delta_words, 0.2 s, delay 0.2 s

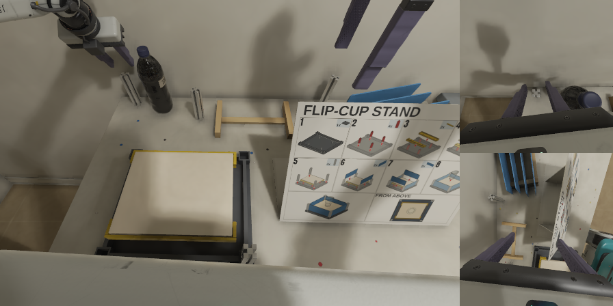R 222 213 347, 0 100 0, -5 0 -100, 115. L -336 365 585, -6 85 53, 99 1 11, 50. Base. Head 3 56. Camera 1331, 0 83 56, 100 0 0

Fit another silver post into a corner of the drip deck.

R right 0 L left 9 down 46 near 1 ccw 3 tipright 1 E500500
